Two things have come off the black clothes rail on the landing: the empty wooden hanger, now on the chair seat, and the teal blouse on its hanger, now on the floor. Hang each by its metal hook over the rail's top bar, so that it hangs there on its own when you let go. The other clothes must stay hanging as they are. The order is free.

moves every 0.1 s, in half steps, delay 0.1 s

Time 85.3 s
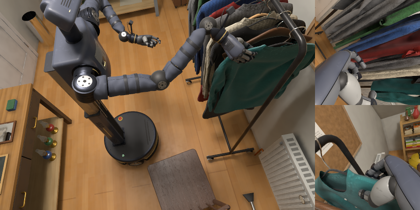C562 R584679407584553513515500401020t515526624i519561626m504561625r488560621l473561609e481697391 L471746496573503432439457433037t515489613i515417615m506456574r490460566l479461559e379697565

R504520500
R504514498498500496500
R504512494495500492500
R503512492493500492500t505539483i500474488
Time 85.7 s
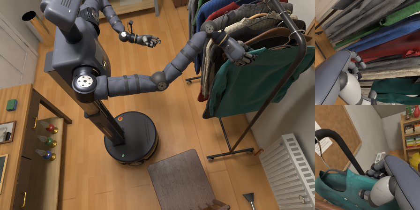C562 R585683407585551512515499401020t516526624i519561626m504561625r488560621l473561609e480700390 L471746497573503432439457433037t515489613i515417615m506456574r490460566l479461559e379697565

R503512492493500492500
R504512494495500492500
R504508496496500494500
R502504498
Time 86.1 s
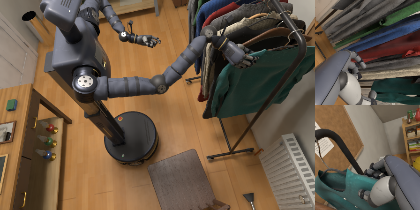C562 R587686405587547510515494401020t517525624i523561626m504560625r488560622l473561609e480703388 L471746496573504432439458433037t515489613i515417615m506456574r490460566l479461559e379697565

R500502500498498498500
hold
hold
R500504500500500500500
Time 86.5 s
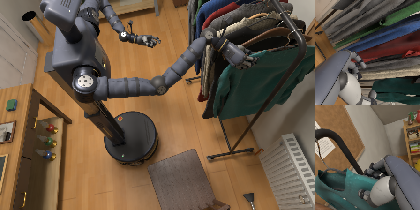C562 R587686405588547510515492402020t517525624i523561626m504560625r488560622l473561609e480703388 L471746496573503432439458433037t515489613i515417615m506456574r490460566l479461559e379697565

R500508500t502530490i497480491m500493497
R500508500500500502500t501511498i498493498m500498499r500499500
Rt500499500i500501500m500501500r500501500l500501500
R498504500t500498500i500502500m500502500r500502500l500502500
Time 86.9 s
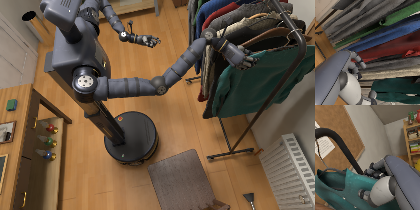C562 R587687405588547510515492401022t517524624i523561626m504561625r488560622l473561609e480703388 L471746496573503432439458433037t515489613i515417615m506456574r490460566l479461559e379697565

Rt500498499i501503500m500503500r500504500l500504500
Rt500497499i500504500m500504500r500505500l500505500
Rt499492500i500514499m500512500r500510500l500514500
R500498500t499489500i498517499m500515500r500515500l500513501
